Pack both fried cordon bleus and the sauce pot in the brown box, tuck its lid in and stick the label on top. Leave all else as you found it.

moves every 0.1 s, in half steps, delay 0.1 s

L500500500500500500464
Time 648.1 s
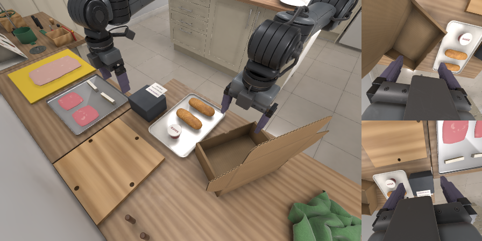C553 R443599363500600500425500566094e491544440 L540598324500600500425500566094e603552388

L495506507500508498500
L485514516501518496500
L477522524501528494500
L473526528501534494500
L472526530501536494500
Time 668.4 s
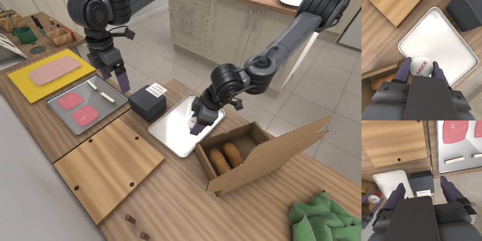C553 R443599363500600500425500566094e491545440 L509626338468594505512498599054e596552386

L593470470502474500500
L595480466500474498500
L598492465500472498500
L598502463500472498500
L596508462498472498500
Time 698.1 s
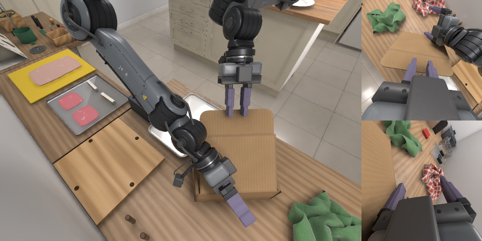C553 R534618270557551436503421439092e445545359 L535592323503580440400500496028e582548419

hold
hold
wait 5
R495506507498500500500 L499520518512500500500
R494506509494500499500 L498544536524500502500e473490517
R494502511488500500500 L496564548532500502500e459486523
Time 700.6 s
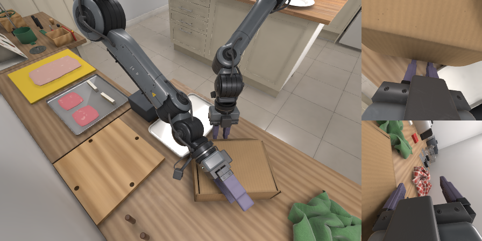C553 R534615273557530424501406465092e448548365 L534643336501597474400500496028e574548416

R496516499522500502500 L501450472508500501500
R496518497526500501500 L500450476514500500500
R496518497528500501500 L502450480520500500500
R496518497528500501500 L500450480522500502500
R496516501520500502500 L499462471520500502500
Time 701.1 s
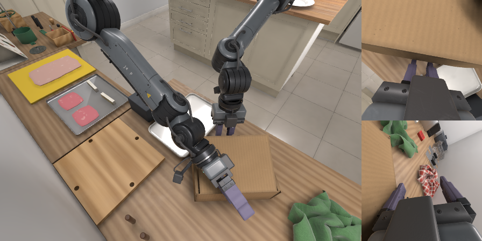C553 R534617271557544431502415448092e446546361 L535630329501598481400501496028e574549410

R497512504510500502500 L500480464514500500500
R496506509496500501500 L501494470508500501500
R496502513484500499500 L500502486506500501500
R495502515478500498500 L499504496
R495502515478500500500 L498502498500500500500
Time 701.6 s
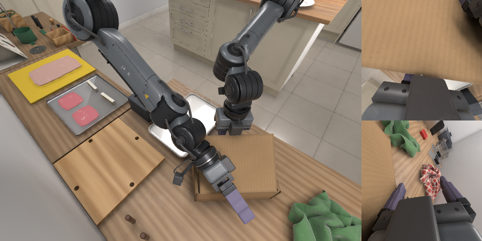C553 R534618270557547433502417444092e445546361 L535626323500600493400500496028e572550399

R496504513486500500500
R496508509494500499500 L500498498
hold
hold
R496506511490500500500 L500498502
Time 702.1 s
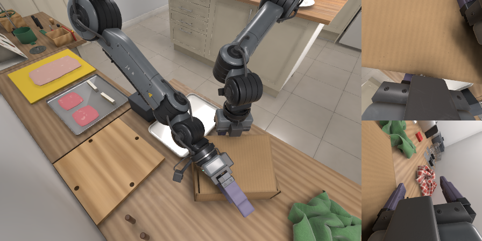C553 R534616272557538427502411455092e446547363 L535627323500600495400500496028e572550399

R495504515480500500500 L499498506
R495502517476500500500 L500498512
R495502517474500499500 L499496516496500499500
R495504517476500500500 L499488526492500499500
R495506515478500500500 L498482534490498500500
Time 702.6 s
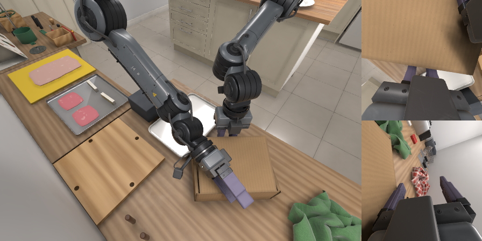C553 R534615274558525422501404471092e449548366 L535627326500600494400500497028e573550401

R495504517474500499500 L498476534490498500500
R495504517470502499500 L499468526490500500500
R495504517474502499500 L501470518490500498500
R495506515480500498500 L500478514492500499500
R496508509488500498500 L499488508
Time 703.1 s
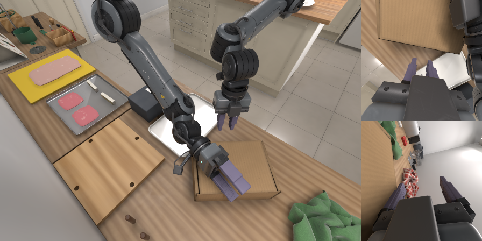C553 R534613277558505419501400495091e458550368 L534619333501599484400500496028e580550408

R495508505
hold
hold
R495486503504500501500 L496502509497498504500
R495466503508500499500 L492506523495496507500
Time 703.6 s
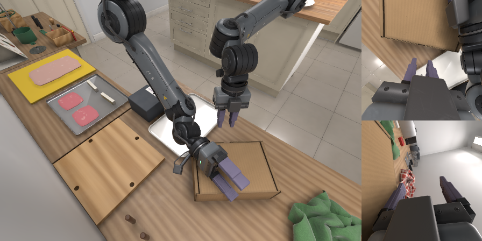C553 R534613278558500419500400500091e461550369 L534618334501598482400500496028e581550408

R495466503513498496500 L483512550489490514500
R500478502517496495500 L482516566482484521500
R499488504517498495500 L482516578481480525500
R499492504513500496500e472494495 L480514576481480527500
R500494500509500495500e481494495 L481514570481480529500
